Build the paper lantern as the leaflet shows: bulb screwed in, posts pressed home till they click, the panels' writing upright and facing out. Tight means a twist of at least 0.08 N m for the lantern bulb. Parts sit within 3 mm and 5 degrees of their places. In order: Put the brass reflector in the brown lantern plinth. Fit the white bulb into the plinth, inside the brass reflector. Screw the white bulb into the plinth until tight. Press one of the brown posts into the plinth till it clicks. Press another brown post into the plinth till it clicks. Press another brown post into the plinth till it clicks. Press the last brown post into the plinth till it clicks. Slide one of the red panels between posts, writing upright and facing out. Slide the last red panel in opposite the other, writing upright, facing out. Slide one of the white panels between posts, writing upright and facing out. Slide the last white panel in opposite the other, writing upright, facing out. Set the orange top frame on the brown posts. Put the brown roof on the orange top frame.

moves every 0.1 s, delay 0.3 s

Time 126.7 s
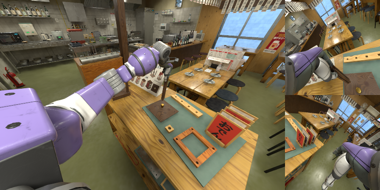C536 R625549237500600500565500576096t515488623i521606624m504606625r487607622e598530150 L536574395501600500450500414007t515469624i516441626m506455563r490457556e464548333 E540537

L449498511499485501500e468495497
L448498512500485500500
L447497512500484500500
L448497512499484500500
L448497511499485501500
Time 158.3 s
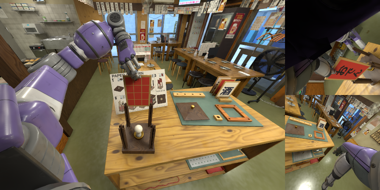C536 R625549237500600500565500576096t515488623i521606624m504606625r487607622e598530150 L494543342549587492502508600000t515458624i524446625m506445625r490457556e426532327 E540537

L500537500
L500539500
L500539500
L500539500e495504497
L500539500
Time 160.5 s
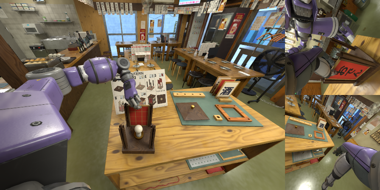C536 R625549237500600500565500576096t515488623i521606624m504606625r487607622e598530150 L494586342549587492502508600003t515461624i524444626m505443625r490457556e420541323 E540537

Lt500506501i500497501m501496501r500501505
Lm501501500r500501505
Li500501500m500502500r500501504
Lr500501503
Lr500501502
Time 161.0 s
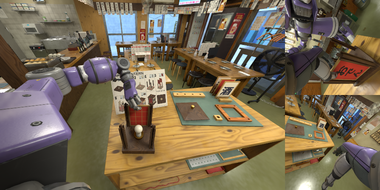C536 R625549237500600500565500576096t515488623i521606624m504606625r487607622e598530150 L494586341549587492502508600018t515469625i524437626m506436625r490459562e420541323 E540537

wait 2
L500490500t500499500
L500482500
L501482500500496500500
L502488501500491501500
L505491504500487502500
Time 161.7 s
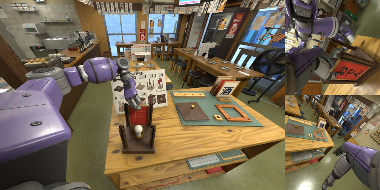C536 R625549237500600500565500576096t515488623i521606624m504606625r487607622e598530150 L494585341549587492502508600017t515469625i524438626m506438625r490460566e420541323 E540537

L509493507500484503500
L512496510500482503500
L513499511499482503500
L512501511499482503500
L512502511499482503500
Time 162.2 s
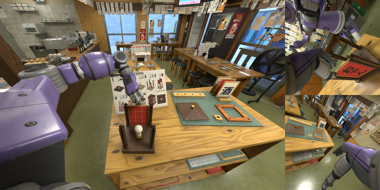C536 R625549237500600500565500576096t515488623i521606624m504606625r487607622e598530150 L496578343547588501484507598016t515468625i524438626m506438625r490460566e418538322 E540537

L512503510499482502500
L513504510499482502500
L513504511498482503500
L513503511498482503500
L513503511498482502500e501497501
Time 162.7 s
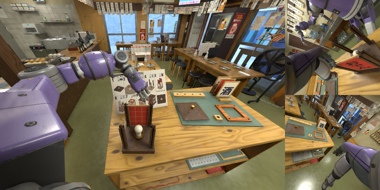C536 R625549237500600500565500576096t515488623i521606624m504606625r487607622e598530150 L503579349540591514453507588016t515468625i524438626m506438625r490460566e418538322 E540537

L512504511499482502500
L512503511498482502500
L513504511498482502500
L513504511498482501500
L512503511498482501500
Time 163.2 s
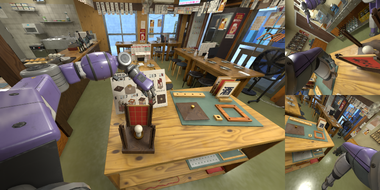C536 R625549237500600500565500576096t515488623i521606624m504606625r487607622e598530150 L509581356528593523424507565016t515468625i524438626m506438625r490460566e420538323 E540537

L513503512497481501500
L513503512497481501500
L512503512497482501500
L512502511498483501500
L510501509498486501500
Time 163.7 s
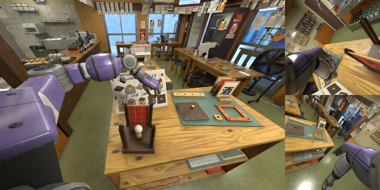C536 R625549237500600500565500576096t515488623i521606624m504606625r487607622e598530150 L515583361518595525408507539016t515468625i524438626m506438625r490460566e422539325 E540537

L507500506499490500500
L503500504499494500500
L501500501
hold
hold
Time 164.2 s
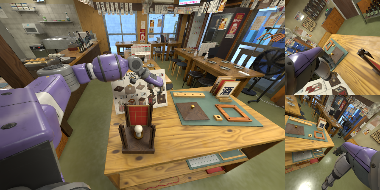C536 R625549237500600500565500576096t515488623i521606624m504606625r487607622e598530150 L520584367510596525401507513016t515468625i524438626m506438625r490460566e426539327 E540537

B501499500
B503497501
B505495501
B508492502
B512488502
B515485503
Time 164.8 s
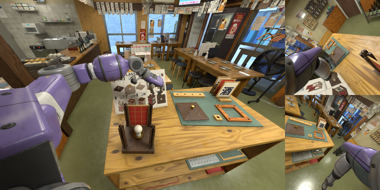C536 R625549237500600500565500576096t515488623i521606624m504606625r487607622e598530150 L521584367509596525401507511016t515468625i524438626m506438625r490460566e427539327 E540537

B517482503
B520480504
B523477505
B525475506
B527473506
